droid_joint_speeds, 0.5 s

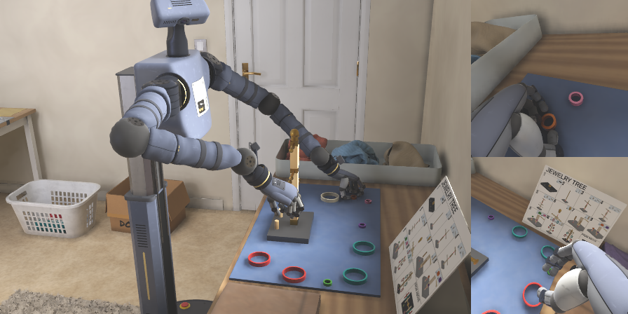R joints 89 84 -114 123 58 -31 53, 448 -296 220, -3 29 -96, 100 10 0, 26, tips 15 26 124, 23 68 125, 6 67 125, -10 41 66, -22 39 59. L joints 49 39 -86 69 14 -41 121, 633 281 5, 26 -29 -92, -75 -66 0, 20, tips 17 -22 106, 17 -71 107, 6 -44 74, -10 -40 66, -21 -39 60. Torso joints 819. Base. Camera 655 -1616 892, -24 91 -35, 97 24 -4

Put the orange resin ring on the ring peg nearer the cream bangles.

[0.00, 0.00, 0.00, 0.00, 0.00, 0.00, 0.00, 0.72, 0.000, 0.000, 0.000, 0.000, 0.000, 0.000, 0.000, 0.000, 0.000, 0.000, 0.000, 0.000, 0.000, 0.000, 0.000, 0.00, 0.00, 0.00, 0.00, 0.00, 0.00, 0.00, 0.88, 0.000, -0.011, 0.000, 0.003, 0.014, -0.002, 0.000, 0.000, 0.000, 0.000, 0.000, 0.000, 0.000, 0.000, 0.000, 0.000, 0.000, 0.000, 0.000]
